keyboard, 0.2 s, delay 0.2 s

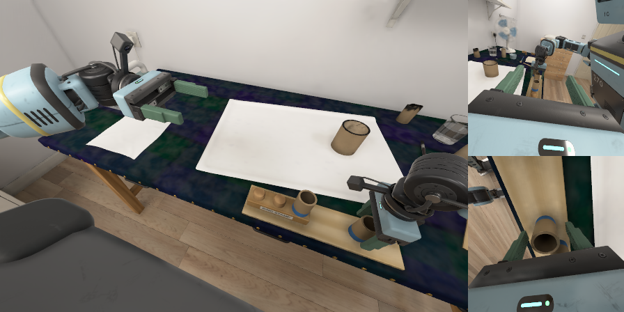R 325 438 154, 1 100 0, 35 0 94, 75. L -84 175 293, 93 0 -36, -36 1 -93, 85. Base. Head 22 48. Camera 1242, 0 74 67, 100 0 0

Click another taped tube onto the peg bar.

R> a1 w1
